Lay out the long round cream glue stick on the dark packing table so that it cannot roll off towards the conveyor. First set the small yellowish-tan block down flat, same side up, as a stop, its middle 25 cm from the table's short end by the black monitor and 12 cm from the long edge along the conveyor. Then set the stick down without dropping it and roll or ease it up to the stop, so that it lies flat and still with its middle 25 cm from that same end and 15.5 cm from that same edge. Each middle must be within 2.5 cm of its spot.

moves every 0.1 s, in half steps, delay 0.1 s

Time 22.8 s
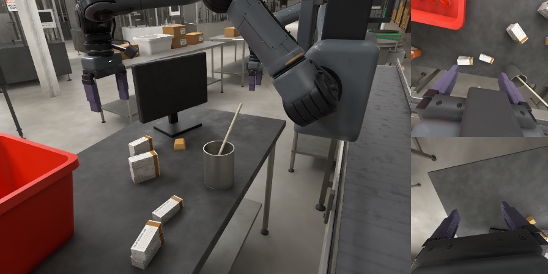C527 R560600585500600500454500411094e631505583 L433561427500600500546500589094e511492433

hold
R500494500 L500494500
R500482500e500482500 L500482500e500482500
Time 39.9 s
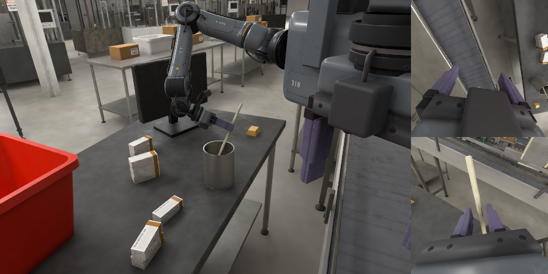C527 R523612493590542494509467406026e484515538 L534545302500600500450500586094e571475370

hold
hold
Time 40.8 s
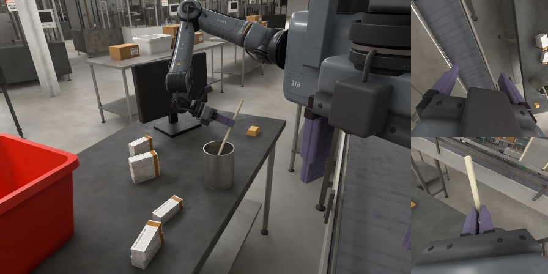C527 R524607493590542494509467406010e486513540 L534545302500600500450500586094e571475370

R529408512
R531400513
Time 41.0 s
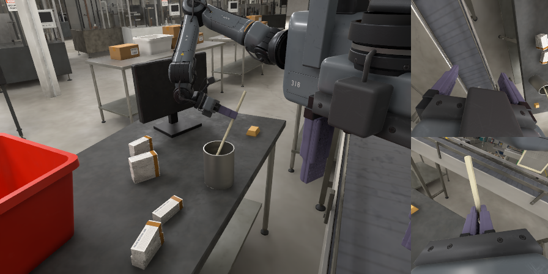C527 R527598494590543493509467406010e490509546 L534545302500600500450500586094e571475370

R532398514
R533398516e567472556
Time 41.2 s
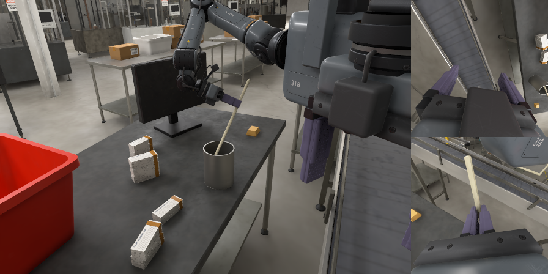C527 R531586496590543493509467406010e497505553 L534545302500600500450500587094e571475370

R530404520500500500500e568472547
R524426535499496503500e566454526
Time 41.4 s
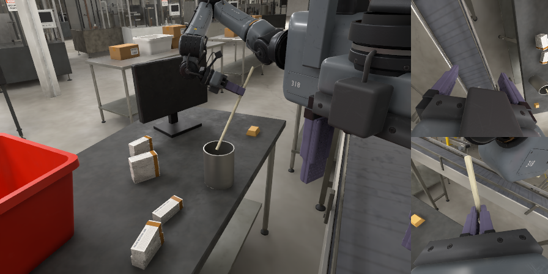C527 R534575498590543493509467406010e505503560 L534545302500600500450500586094e571475370

R516456554496494506500e567420495
R507490573496490510500e564404471
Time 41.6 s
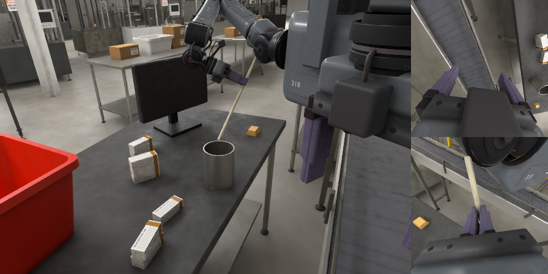C527 R536569502589546494511466407010e512498564 L534545302500600500450500586094e571475370

R502514592494488518500e558410458
R496528602493486520500e550432464
